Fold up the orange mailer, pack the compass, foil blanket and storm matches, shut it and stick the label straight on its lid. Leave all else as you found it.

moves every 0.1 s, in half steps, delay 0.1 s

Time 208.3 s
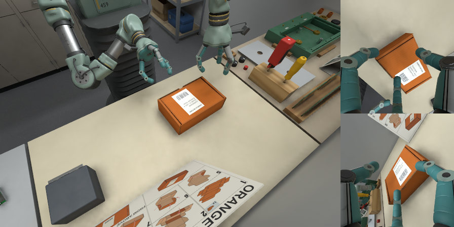C556 R492604368552529420484596524079t500452647i541524647m459524647e413618376 L543600371514597478554474420080t500548646i541476647m459476647e551538452

L496498501
hold
hold
hold
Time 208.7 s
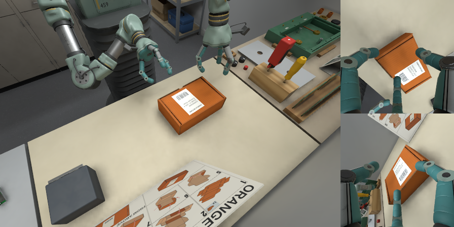C556 R492604368552529420484596524079t500452647i541524647m459524647e413618376 L543600370514597478554474420080t500548646i541476647m459476647e551538452

hold
hold
hold
hold
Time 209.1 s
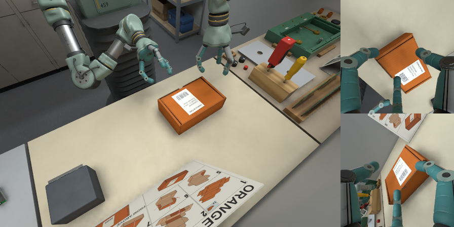C556 R492604368552529420484596524079t500452647i541524647m459524647e413618376 L543600370514597478554474420080t500548646i541476647m459476647e551538452

done
